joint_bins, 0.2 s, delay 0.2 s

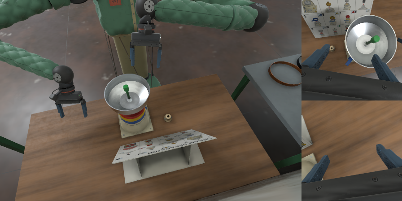R joints 86 69 -105 129 -137 68 83, 678 -347 183, 53 -9 -84, -18 -98 0, 110. L joints 82 41 -72 134 -117 93 70, 630 47 408, 52 -17 -84, -32 -95 0, 99. Torso joints 705. Camera 1131 0 895, -54 6 -84, 18 98 -4

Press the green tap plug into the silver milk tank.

128 128 128 128 128 128 128 255 128 133 130 130 131 129 128 255 128
